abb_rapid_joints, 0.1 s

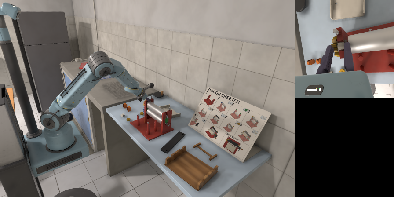R joints 42 39 50 114 -121 22 -85, 650 -36 168, 70 7 -71, 0 -99 -10, 27. Torso joints 516. Base. Camera -29 -1004 752, 51 74 -44, 82 -57 1
MoveAbsJ [42.2,39.4,50.2,113.7,-120.7,21.5,-85.2], vmax, fine, tool0;
g_MoveTo 27.4;
Set_torso [515.8];
Set_base [0.0,0.0,0.0];

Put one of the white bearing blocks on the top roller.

MoveAbsJ [43.1,35.4,50.0,115.3,-116.5,19.7,-85.7], vmax, fine, tool0;
Set_base [-0.1,0.0,0.0];
